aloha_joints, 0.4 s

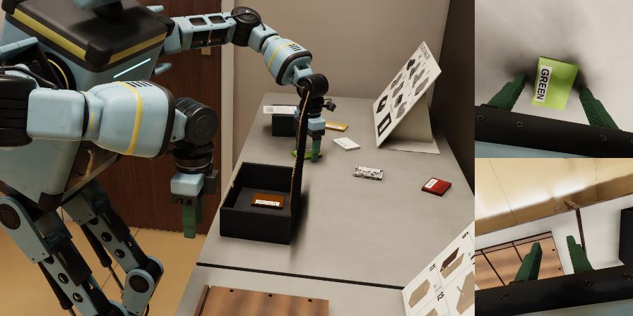R joints 143 57 -123 120 -81 75 -128, 428 -279 143, -1 0 -100, -11 99 0, 40. L joints 122 57 -121 90 -86 65 72, 513 402 16, -1 1 -100, 65 -76 -1, 87. Torso joints 418. Base. Camera 762 -1033 669, -28 86 -43, 95 32 1
[2.125, 1.000, -2.117, 1.574, -1.508, 1.131, 1.248, 0.79, 2.497, 0.988, -2.153, 2.101, -1.420, 1.302, -2.241, 0.37, 0.418, 0.000, 0.000, 0.000]

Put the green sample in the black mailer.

[2.118, 0.999, -2.117, 1.574, -1.512, 1.122, 1.250, 0.43, 2.498, 0.989, -2.152, 2.102, -1.420, 1.302, -2.241, 0.37, 0.418, 0.000, 0.000, 0.000]
